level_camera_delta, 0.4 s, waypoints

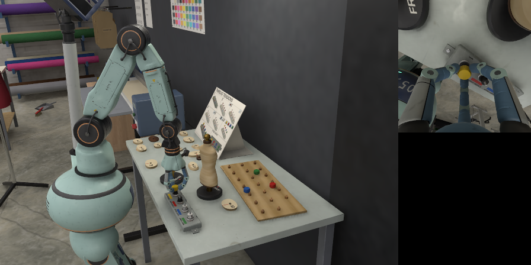R -130 722 1302, 0 100 0, 45 1 -89, 22, tips 0 -19 147, 16 9 146, -17 9 147. Base. Camera 782, -2 35 94, 100 5 0

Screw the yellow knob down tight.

R500500500500463500508t500496500i504501500m497502500 B500500500
